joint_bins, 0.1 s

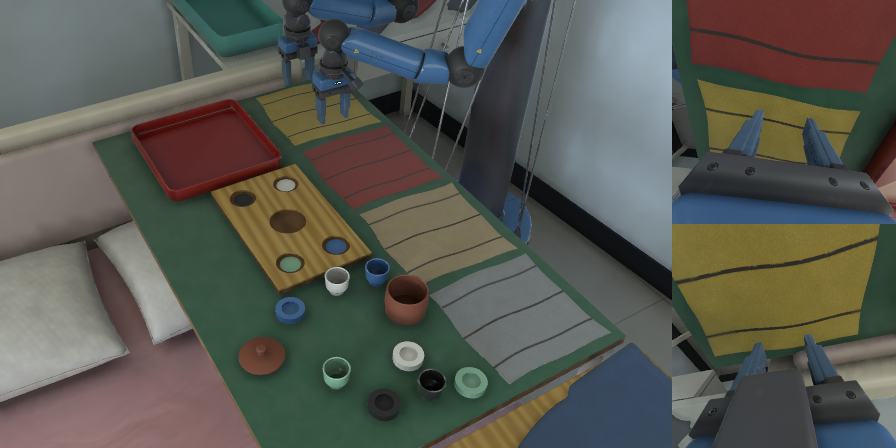R joints 2 -1 111 0 -110 -92, 420 -230 46, 0 0 -100, 100 -1 0, 56. L joints -35 11 96 0 -107 -55, 422 -25 46, 0 0 -100, 100 -1 0, 56. Torso joints 656. Base. Camera 1183 1352 1097, -36 -64 -67, -88 48 2

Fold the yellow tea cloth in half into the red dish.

128 129 130 128 126 128 153 128 128 130 128 126 128 152 122 128 128 128
